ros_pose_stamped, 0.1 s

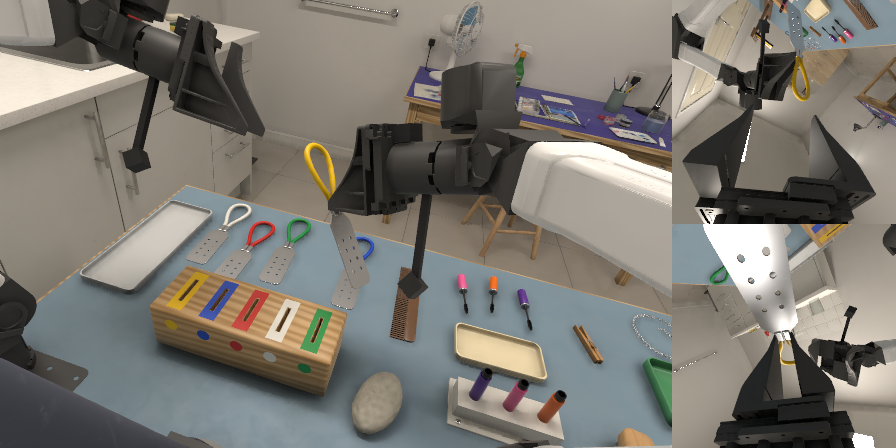R 296 -53 216, 34 85 -41, -86 45 23, 17. L 296 78 291, 6 -98 -18, 91 13 -39, 75. Camera -131 -133 489, 80 15 -57, 27 -95 13
right_pose: {position: {x: 0.2965, y: -0.0526, z: 0.2163}, orientation: {x: -0.382, y: 0.747, z: 0.359, w: 0.409}}
right_gripper: {position: 0.0170}
left_pose: {position: {x: 0.2960, y: 0.0779, z: 0.2910}, orientation: {x: 0.401, y: 0.655, z: -0.523, w: 0.370}}
left_gripper: {position: 0.0750}

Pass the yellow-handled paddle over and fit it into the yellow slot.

right_pose: {position: {x: 0.2916, y: -0.0544, z: 0.2259}, orientation: {x: -0.418, y: 0.700, z: 0.391, w: 0.428}}
right_gripper: {position: 0.0070}
left_pose: {position: {x: 0.2981, y: 0.0650, z: 0.3016}, orientation: {x: 0.464, y: 0.634, z: -0.498, w: 0.367}}
